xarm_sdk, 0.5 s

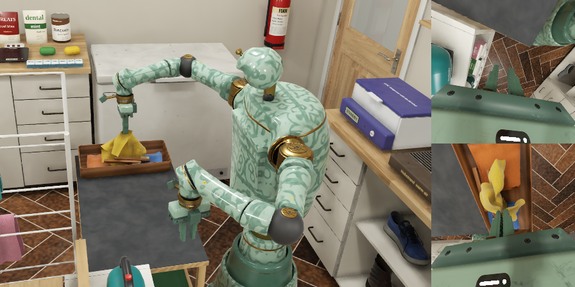R 495 -393 147, 0 14 -99, 1 -99 -14, 3. L 402 296 168, -1 0 -100, -99 -17 1, 20. Base. Camera 712 1371 1132, -28 -82 -50, -96 28 8
right.set_servo_cartesian([495.0, -392.9, 147.1, -172.0, -0.2, 0.7])
right.set_gripper_position(23)
left.set_servo_cartesian([402.3, 295.9, 168.4, 179.6, -0.1, -80.1])
left.set_gripper_position(154)
base.move(0.0, 0.0, 0.0)

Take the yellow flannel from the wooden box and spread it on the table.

right.set_servo_cartesian([495.1, -399.1, 174.7, -174.6, 0.0, 0.8])
right.set_gripper_position(33)
left.set_servo_cartesian([402.2, 296.0, 168.5, 179.6, -0.1, -80.1])
base.move(-0.1, 0.0, 0.0)
